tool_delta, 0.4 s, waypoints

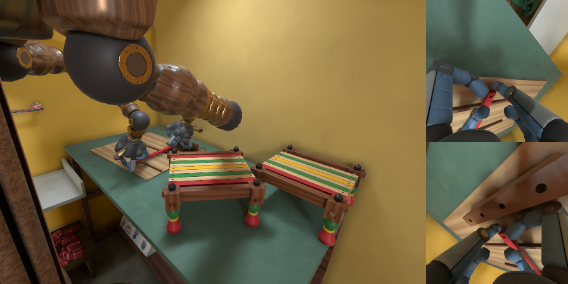R -213 482 1170, -41 87 30, -46 9 -88, 15, tips 0 0 179, 34 0 132, 0 34 132, -34 0 132. L -409 483 905, -41 86 30, -81 -19 -56, 15, tips 0 1 179, 34 0 132, 0 -34 132, -34 0 132. Base. Camera 517, 1 37 93, 100 -3 0

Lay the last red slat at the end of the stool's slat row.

R503507506500500500499t500500500i500500500m500500500r500500500 L501492506500501498501t500501500i500500500m500500500r500500500 B500500499
